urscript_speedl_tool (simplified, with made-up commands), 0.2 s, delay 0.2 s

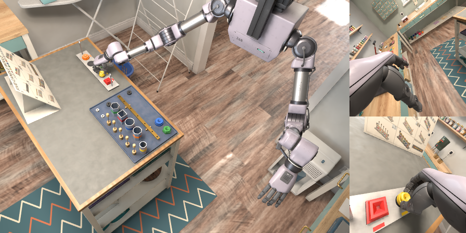R -359 1247 1185, -1 100 2, -100 -1 6, 24, tips 16 27 124, 22 65 126, 5 66 126, -12 43 56, -28 40 51. L 475 1000 366, 0 100 0, 62 0 79, 96, tips 15 12 123, 26 -105 124, 5 -106 125, -16 -106 122, -40 -102 103. Base. Camera 1292, 7 82 57, 100 -9 0

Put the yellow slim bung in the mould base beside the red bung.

right: speedl(in_tool([0.000, -0.001, 0.030, -0.02, -0.02, 0.00]), a=5)
right: rq_move(231)
right: set_thumb([0.000, 0.000, 0.000])
right: set_index([0.000, 0.000, 0.000])
right: set_middle([0.000, 0.003, -0.005])
right: set_ring([0.000, 0.000, 0.000])
right: set_little([0.000, 0.000, 0.000])
left: speedl(in_tool([0.000, 0.000, 0.000, 0.00, 0.00, 0.00]), a=5)
left: rq_move(0)
left: set_thumb([0.000, 0.000, 0.000])
left: set_index([0.000, 0.000, 0.000])
left: set_middle([0.000, 0.000, 0.000])
left: set_ring([0.000, 0.000, 0.000])
left: set_little([0.000, 0.000, 0.000])
set_base([0.000, 0.000, 0.00])
